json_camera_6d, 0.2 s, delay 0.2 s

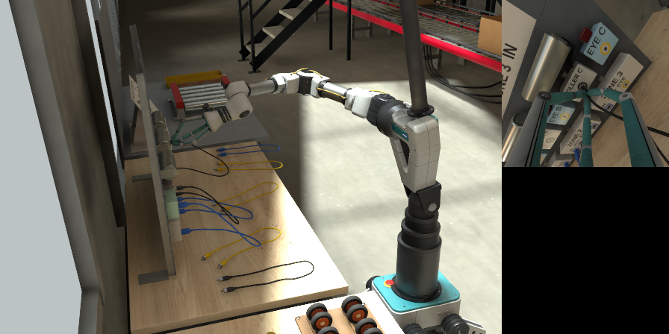R -298 -102 2072, -89 45 -2, 40 79 46, 2, tips 0 -3 197, 8 7 199, -5 8 200. Base. Camera 986, -7 -90 -43
{"arm": {"position": [-0.298, -0.102, 2.072], "rotation": [-0.225, -0.405, 0.886, 0.396, 0.793, 0.463], "gripper": 0.002, "thumb": [0.000, -0.003, 0.197], "index": [0.008, 0.007, 0.199], "middle": [-0.005, 0.008, 0.200]}, "base": [0.000, 0.000, 0.000]}

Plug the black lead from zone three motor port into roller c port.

{"arm": {"position": [-0.280, -0.113, 2.072], "rotation": [-0.223, -0.406, 0.886, 0.390, 0.796, 0.463], "gripper": 0.023, "thumb": [0.000, -0.016, 0.200], "index": [0.013, 0.007, 0.200], "middle": [-0.013, 0.007, 0.200]}, "base": [0.000, 0.000, 0.001]}
